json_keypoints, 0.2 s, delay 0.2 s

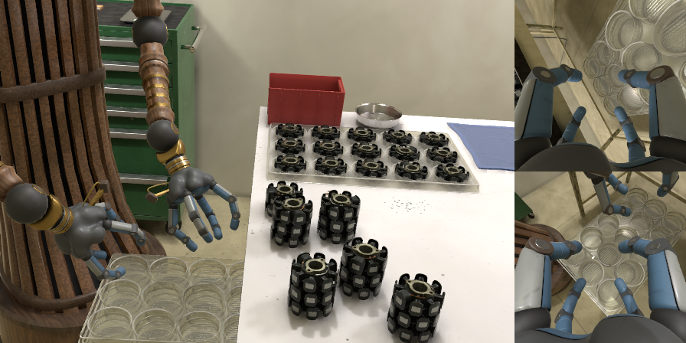R 530 -133 702, -1 71 -71, 71 -49 -50, 96, tips 0 -58 179, 58 0 179, 0 57 179, -57 0 179. L 627 74 703, 71 2 -71, -48 -72 -50, 95, tips 0 57 179, 57 0 178, 0 -57 178, -57 0 178. Camera 1569 -693 1527, -64 62 -47, 68 73 5
{"right": {"points": [531.8, -217.8, 786.4, 489.1, -104.5, 730.9, 571.7, -161.0, 672.7], "thumb": [0.0, -57.9, 178.7], "index": [57.6, 0.0, 178.6], "middle": [0.0, 57.4, 178.6], "ring": [-57.4, 0.0, 178.6]}, "left": {"points": [542.0, 71.9, 788.0, 599.2, 32.6, 674.5, 654.7, 115.3, 732.1], "thumb": [0.0, 57.3, 178.7], "index": [57.3, 0.0, 178.4], "middle": [0.0, -57.4, 178.4], "ring": [-57.3, 0.0, 178.4]}}

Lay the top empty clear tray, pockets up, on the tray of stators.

{"right": {"points": [531.9, -218.2, 750.0, 489.2, -104.7, 694.4, 572.0, -161.4, 636.2], "thumb": [0.0, -58.8, 178.0], "index": [58.2, 0.0, 178.4], "middle": [0.0, 57.6, 178.4], "ring": [-57.6, 0.0, 178.4]}, "left": {"points": [542.3, 72.1, 752.0, 599.4, 32.7, 638.5, 655.0, 115.6, 696.2], "thumb": [0.0, 57.2, 178.0], "index": [57.4, 0.0, 178.3], "middle": [0.0, -57.5, 178.3], "ring": [-57.4, 0.0, 178.3]}}
